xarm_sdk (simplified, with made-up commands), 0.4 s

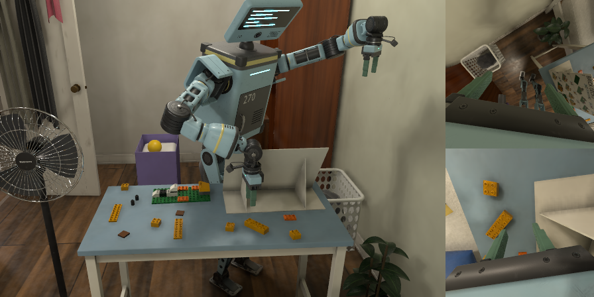R 356 -408 93, 0 0 -100, -76 65 0, 52. L 530 281 513, 0 0 -100, 0 -100 0, 110. Base. Camera 1061 -1482 828, -57 73 -38, 79 62 0
right.set_servo_cartesian([355.5, -407.8, 93.0, 179.9, -0.2, -130.3])
right.set_gripper_position(402)
left.set_servo_cartesian([530.0, 281.2, 512.5, 179.9, 0.0, -0.1])
left.set_gripper_position(850)
base.move(0.0, 0.0, 0.0)

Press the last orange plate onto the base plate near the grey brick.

right.set_servo_cartesian([429.7, -343.8, 78.7, 180.1, 0.0, -135.5])
left.set_servo_cartesian([530.0, 281.3, 512.5, 179.9, 0.0, -0.1])
base.move(-0.1, 0.2, 0.0)
